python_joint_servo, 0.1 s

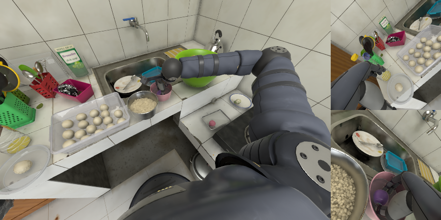R joints 95 51 -99 119 54 -76 74, 534 -194 223, 0 -6 -100, 100 -3 1, 32, tips 21 24 124, 21 69 126, 4 73 125, -10 37 59, -21 38 54. L joints 21 81 35 136 98 -109 43, 322 352 423, 0 0 -100, -100 0 0, 96, tips 15 12 123, 21 -106 124, 4 -106 125, -13 -107 122, -28 -104 102. Torso joints 509. Head -24 52. Camera 119 -30 634, 56 -25 -79, -41 -91 0
right.servo_j([1.666, 0.899, -1.722, 2.077, 0.938, -1.320, 1.293])
right.gripper.move(0.032)
right.move_thumb(0.021, 0.024, 0.124)
right.move_index(0.021, 0.069, 0.126)
right.move_middle(0.004, 0.073, 0.125)
right.move_ring(-0.010, 0.037, 0.059)
right.move_little(-0.021, 0.038, 0.054)
left.servo_j([0.367, 1.421, 0.610, 2.372, 1.708, -1.902, 0.759])
left.gripper.move(0.096)
left.move_thumb(0.015, 0.012, 0.123)
left.move_index(0.021, -0.106, 0.124)
left.move_middle(0.004, -0.106, 0.125)
left.move_ring(-0.013, -0.107, 0.122)
left.move_little(-0.028, -0.104, 0.102)
torso.move(0.509)
head.move(-0.420, 0.907)

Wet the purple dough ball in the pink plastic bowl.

right.servo_j([1.702, 0.823, -1.771, 2.063, 0.912, -1.448, 1.269])
right.move_thumb(0.021, 0.025, 0.124)
right.move_index(0.021, 0.069, 0.125)
right.move_little(-0.020, 0.038, 0.054)
left.servo_j([0.366, 1.420, 0.611, 2.371, 1.707, -1.903, 0.758])
head.move(-0.418, 0.907)
